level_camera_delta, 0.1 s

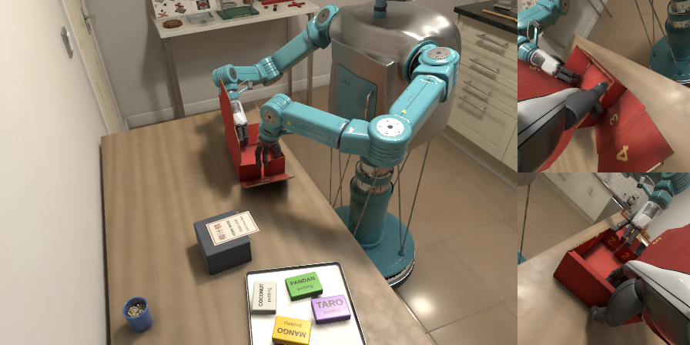R -103 745 1130, 1 100 0, 26 0 -97, 29, tips 15 27 123, 21 70 125, 4 70 125. L -19 705 893, -11 93 -36, 29 -32 -90, 0, tips 64 -96 80, 23 -80 105, 5 -84 111. Base. Camera 769, -4 62 78, 100 6 0

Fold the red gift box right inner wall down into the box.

R497500504500500500491t500506499i500495499m500496499 L500507497498499498500t500500500i500499501m499496502 B500500500
